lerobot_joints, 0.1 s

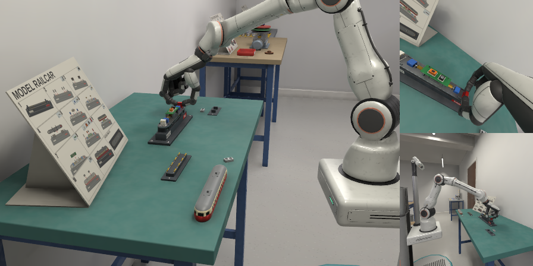R joints 32 18 97 14 37 -48, 650 -293 51, 0 -1 -100, 98 -19 0, 5, tips 25 47 154, 27 82 156, 9 64 89, -14 61 80, -31 59 73. Torso joints 397. Base. Camera 486 1193 485, 6 -94 -34, -100 -6 0
{"j1.pos": 32.3, "j2.pos": 18.4, "j3.pos": 96.6, "j4.pos": 14.4, "j5.pos": 37.2, "j6.pos": -47.9, "grip.pos": 3, "thumb_x.pos": 25.1, "thumb_y.pos": 47.2, "thumb_z.pos": 153.9, "index_x.pos": 27.1, "index_y.pos": 81.7, "index_z.pos": 156.5, "middle_x.pos": 9.2, "middle_y.pos": 64.2, "middle_z.pos": 89.1, "ring_x.pos": -14.0, "ring_y.pos": 61.4, "ring_z.pos": 79.9, "little_x.pos": -31.4, "little_y.pos": 59.4, "little_z.pos": 72.6, "t1.pos": 396.7, "forward.pos": 0.0, "left.pos": 0.0, "turn_left.pos": 0.0}

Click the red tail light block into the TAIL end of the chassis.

{"j1.pos": 32.2, "j2.pos": 18.5, "j3.pos": 96.6, "j4.pos": 14.4, "j5.pos": 37.2, "j6.pos": -47.9, "grip.pos": 6, "thumb_x.pos": 25.1, "thumb_y.pos": 44.7, "thumb_z.pos": 153.9, "index_x.pos": 27.0, "index_y.pos": 85.3, "index_z.pos": 156.5, "middle_x.pos": 9.3, "middle_y.pos": 64.3, "middle_z.pos": 89.5, "ring_x.pos": -14.3, "ring_y.pos": 61.2, "ring_z.pos": 80.1, "little_x.pos": -30.5, "little_y.pos": 59.2, "little_z.pos": 72.7, "t1.pos": 396.6, "forward.pos": 0.0, "left.pos": 0.0, "turn_left.pos": 0.0}
